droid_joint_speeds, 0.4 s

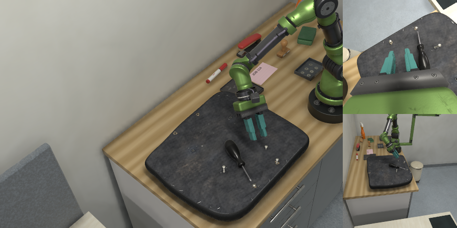R joints 22 17 -5 112 27 73 35, 395 -48 161, 28 56 -78, 93 -37 7, 28. Camera 1174 509 1271, -43 -55 -72, -70 70 -11

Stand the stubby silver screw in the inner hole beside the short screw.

[0.33, 0.23, 0.03, 0.29, 0.35, 0.33, -0.73, 0.70]
